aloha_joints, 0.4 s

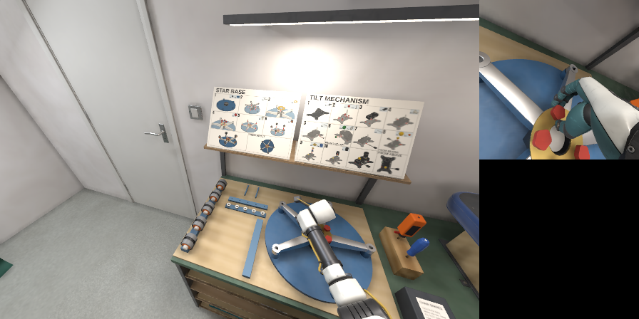R joints 11 24 79 -6 -67 55, 471 -478 108, 1 1 -100, 60 -80 0, 18, tips 2 30 123, 26 60 125, 9 66 126, -10 41 57, -22 41 52. Torso joints 437. Base. Head -13 35. Camera 79 -23 817, 79 -18 -58, -22 -98 0
[0.188, 0.414, 1.386, -0.103, -1.172, 0.963, 0.19, 0.002, 0.030, 0.123, 0.026, 0.060, 0.125, 0.009, 0.066, 0.126, -0.010, 0.041, 0.057, -0.022, 0.041, 0.052, 0.437, 0.000, 0.000, 0.000, -0.222, 0.614]

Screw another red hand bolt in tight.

[0.189, 0.415, 1.385, -0.104, -1.180, 0.961, 0.33, 0.012, 0.024, 0.124, 0.023, 0.071, 0.125, 0.007, 0.069, 0.126, -0.010, 0.041, 0.061, -0.021, 0.040, 0.057, 0.437, 0.000, 0.000, 0.000, -0.222, 0.614]
